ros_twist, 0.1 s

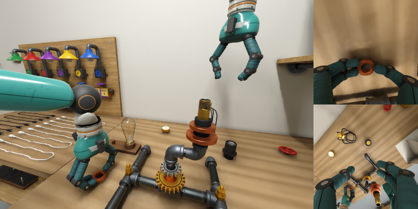R 542 -246 302, 0 1 -100, -85 -53 0, 51, tips 0 -35 146, 12 34 147, -12 34 147. L 490 146 10, 0 0 -100, 82 -57 0, 30, tips 0 25 130, 12 -21 130, -12 -22 130. Base. Head -4 16. Camera 201 -7 311, 96 -7 -28, -7 -100 0

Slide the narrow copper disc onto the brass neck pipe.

right_twist: {linear: {x: 0.000, y: 0.000, z: 0.000}, angular: {x: 0.00, y: 0.00, z: 0.00}}
right_gripper: {position: 0.052}
right_thumb: {thumb_x: 0.000, thumb_y: 0.000, thumb_z: 0.000}
right_index: {index_x: 0.000, index_y: 0.000, index_z: 0.000}
right_middle: {middle_x: 0.000, middle_y: 0.000, middle_z: 0.000}
left_twist: {linear: {x: -0.004, y: -0.001, z: 0.036}, angular: {x: 0.00, y: 0.00, z: 0.00}}
left_gripper: {position: 0.015}
left_thumb: {thumb_x: 0.000, thumb_y: 0.000, thumb_z: 0.000}
left_index: {index_x: 0.000, index_y: 0.000, index_z: 0.000}
left_middle: {middle_x: 0.000, middle_y: 0.000, middle_z: 0.000}
cmd_vel: {linear: {x: 0.000, y: 0.000}, angular: {z: 0.00}}
head: {pan: 0.00, tilt: 0.00}
